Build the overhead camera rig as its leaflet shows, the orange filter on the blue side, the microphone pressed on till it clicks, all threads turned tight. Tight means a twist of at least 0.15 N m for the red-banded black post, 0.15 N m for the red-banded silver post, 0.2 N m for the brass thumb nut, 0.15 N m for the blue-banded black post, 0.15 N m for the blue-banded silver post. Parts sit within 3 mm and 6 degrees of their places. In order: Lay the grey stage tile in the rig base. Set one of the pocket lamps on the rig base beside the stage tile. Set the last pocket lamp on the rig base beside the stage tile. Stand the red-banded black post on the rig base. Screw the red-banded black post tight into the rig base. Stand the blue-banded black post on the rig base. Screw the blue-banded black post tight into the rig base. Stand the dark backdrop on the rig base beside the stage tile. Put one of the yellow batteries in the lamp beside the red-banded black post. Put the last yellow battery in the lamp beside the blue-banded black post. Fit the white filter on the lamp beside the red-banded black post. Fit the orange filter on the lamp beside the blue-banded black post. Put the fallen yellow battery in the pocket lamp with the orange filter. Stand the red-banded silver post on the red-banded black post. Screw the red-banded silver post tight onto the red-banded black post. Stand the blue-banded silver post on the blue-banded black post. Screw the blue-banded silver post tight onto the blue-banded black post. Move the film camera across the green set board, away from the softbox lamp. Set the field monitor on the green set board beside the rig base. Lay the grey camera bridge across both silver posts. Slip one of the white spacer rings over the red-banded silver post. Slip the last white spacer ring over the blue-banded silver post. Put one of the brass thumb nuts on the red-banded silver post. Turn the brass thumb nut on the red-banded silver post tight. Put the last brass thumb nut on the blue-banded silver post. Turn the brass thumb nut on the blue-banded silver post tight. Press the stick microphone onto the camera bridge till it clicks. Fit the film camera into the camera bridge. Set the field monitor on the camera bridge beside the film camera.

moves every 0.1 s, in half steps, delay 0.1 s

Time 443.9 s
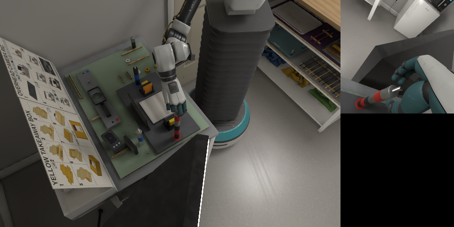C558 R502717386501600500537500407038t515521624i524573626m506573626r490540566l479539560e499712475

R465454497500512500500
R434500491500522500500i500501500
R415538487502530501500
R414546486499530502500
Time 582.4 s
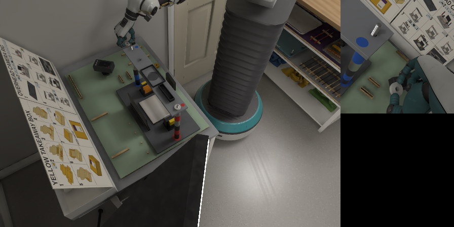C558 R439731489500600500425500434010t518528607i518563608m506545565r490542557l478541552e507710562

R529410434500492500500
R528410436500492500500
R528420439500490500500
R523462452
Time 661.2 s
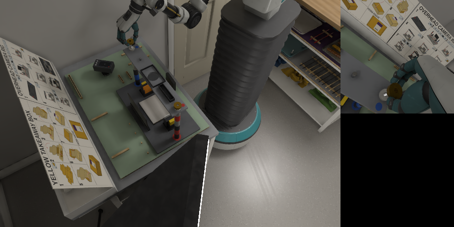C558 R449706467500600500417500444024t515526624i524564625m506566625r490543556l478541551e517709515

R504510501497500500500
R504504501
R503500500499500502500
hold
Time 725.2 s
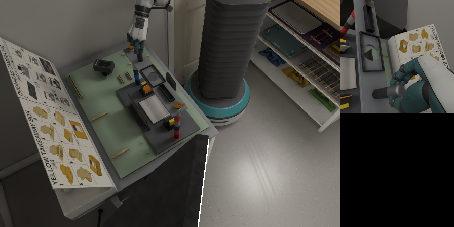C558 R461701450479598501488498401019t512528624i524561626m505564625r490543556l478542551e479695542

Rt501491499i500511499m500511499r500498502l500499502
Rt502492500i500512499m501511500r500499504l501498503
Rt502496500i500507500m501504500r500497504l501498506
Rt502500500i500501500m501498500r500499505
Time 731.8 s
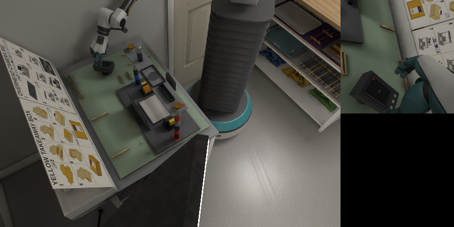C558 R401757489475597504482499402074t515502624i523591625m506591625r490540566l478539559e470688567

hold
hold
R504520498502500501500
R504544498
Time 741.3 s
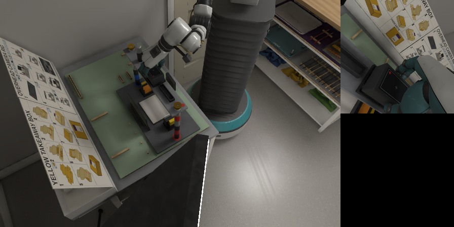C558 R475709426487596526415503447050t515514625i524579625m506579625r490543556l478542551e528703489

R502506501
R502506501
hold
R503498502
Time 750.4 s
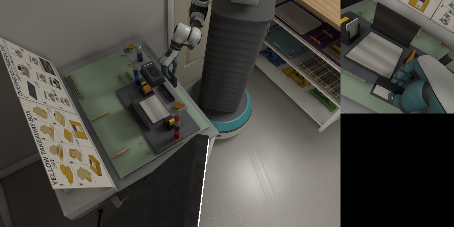C558 R494760465513597481420499440010t516535624i524560625m508559626r490542556l478541551e533737561

R513462475507460508500
R515458474507460508500
R516452472507460508500m497483491
R519442467503460510500
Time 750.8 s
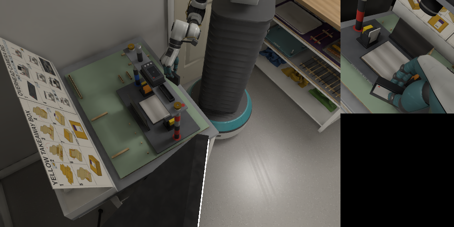C558 R497754461511599490439499421010t516535624i524560625m508559626r490543556l478542551e529737555

R521436461501460508500
R523426455497462508500m501485492
R525414449495466506500
R526406445494472505500
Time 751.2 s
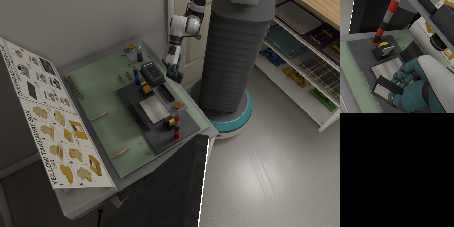C558 R500741453508600494463497407010t516534624i523560625m503558625r490543556l478542551e526735543

R526402442492482504500
R522400439491492498500
R519400437490502493500
R516404435491512488500
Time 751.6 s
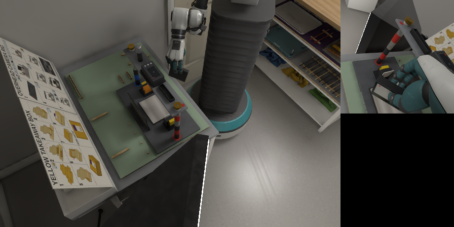C558 R505723441506599490476491403010t516534624i523560625m504558625r490543556l478542551e528730524

R511406431492522487500
R507414433494528485500t501528488
R500422436496534485500
R492436440499536484500
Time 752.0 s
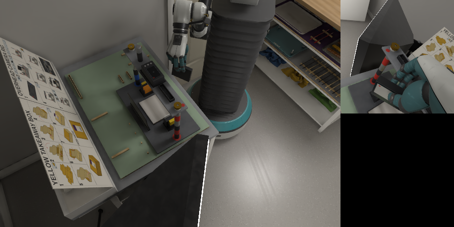C558 R507705427514598483464489408010t516534624i523560625m504558625r490543556l478542551e532720504

R483448442501538486500
R475464447501540488500
R467474451502540491500
R457484453504540495500t500528488
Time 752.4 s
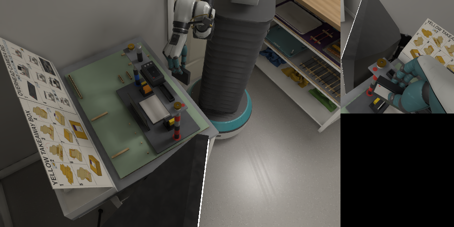C558 R504695415519596479440495420010t516534624i523560625m504558625r490543556l478542551e534709492

R449494457504538498500
R450502463506536499500
R457502471504530501500
R471500481504520501500
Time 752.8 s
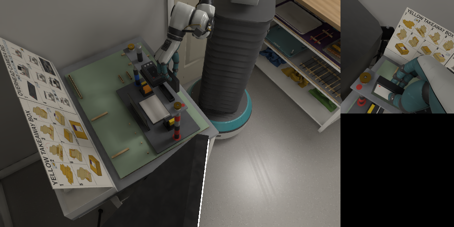C558 R494694406516596478421499438010t515534624i523560625m504558625r490543556l478542551e531700486

R488498493
hold
hold
R503496502499500502500
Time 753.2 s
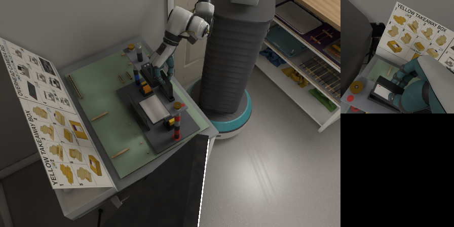C558 R490695403514597479416500446010t515534624i523560625m504558625r490543556l478542551e530697484

R503496502t499527489m501484492
hold
hold
R503500502500498500500
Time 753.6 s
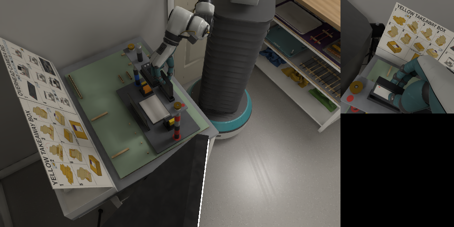C558 R490695403514597478416500446010t515534625i523559625m506559625r490543556l478542551e530697484

R504502501497494500500
R503506502496492502500
R503504502498492503500
R505506504498492503500
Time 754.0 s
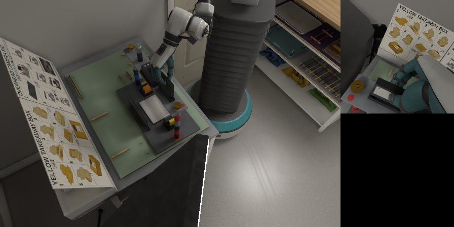C558 R490696403514596477418499443010t514534625i523559625m507559625r490543556l478542551e530699485

R506504502499492502500t501528488i498489496
hold
hold
R502496501
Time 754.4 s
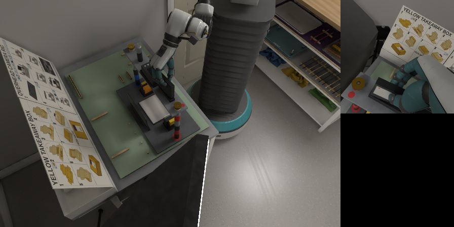C558 R490697403514596478421497439010t514534625i523559625m507559625r490543556l478542551e530701486

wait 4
R504494505
Rt502528489m498483491
hold
hold
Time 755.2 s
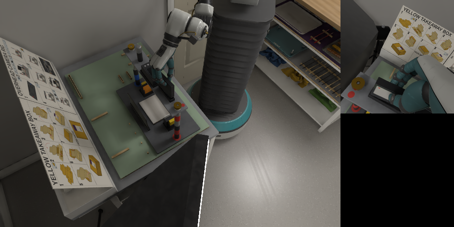C558 R490697403514596477421497439010t514534625i523559625m505559625r490543556l478542551e530701487

R506496502500502503500
R509496502502504507500
R512496501504506511500
R512494501506508515500
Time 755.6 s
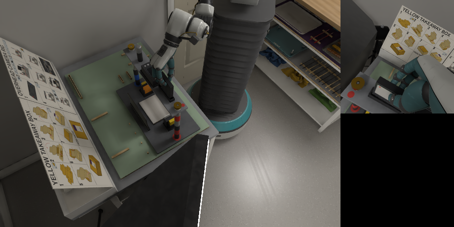C558 R490698404512597478420496440010t514533625i522559625m502557625r490543556l478542551e531701486

R512494501506508512500
R512496501504508511500
R509498502504506508500
R506502502
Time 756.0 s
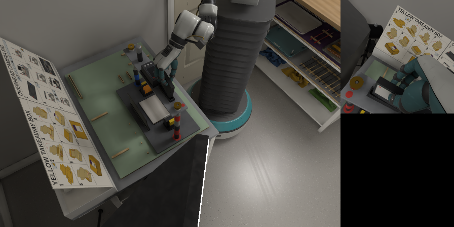C558 R492697403503598481417492444010t514533625i522559625m502557625r490543556l478542551e536700485

R503504502t501529488
R503504502
R505502504
R505502504501500498500
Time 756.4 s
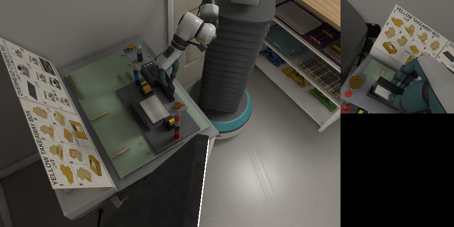C558 R492698404501598482417491445010t514533625i522559625m502557625r490543556l478542551e537700485

R504502501504500495500
R500502497506500492500
R502496501500500500500
hold
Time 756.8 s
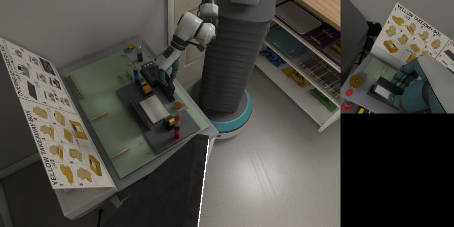C558 R492699404503599484417494445010t514533625i522559625m502557625r490543556l478542551e536699485

hold
Rt500529488m503484491
hold
hold
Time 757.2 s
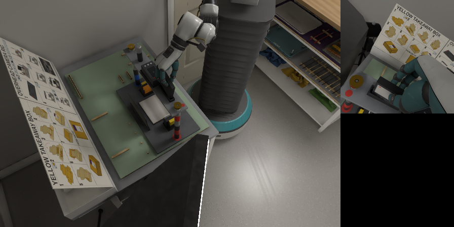C558 R492699404502598483417492445010t514533625i522559625m502557625r490543556l478542551e537700485

hold
hold
R503494502
R504492501
hold
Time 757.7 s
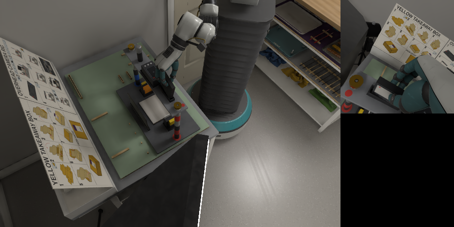C558 R492699404502599483417492445010t514533625i523559625m504557625r490543556l478542551e537700485

hold
hold
hold
R500496503500498497500
R499494502500498493500
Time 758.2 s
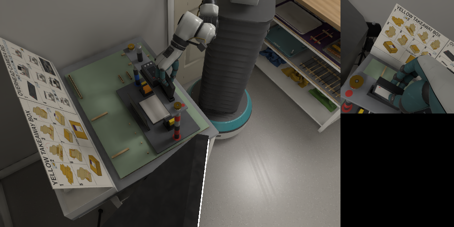C558 R492698404502599483417492445010t514533625i523559625m504557625r490543556l478542551e537700485

R496494502500498490500
R497494500500496490500
R497496500499496492500
R499494502499496492500
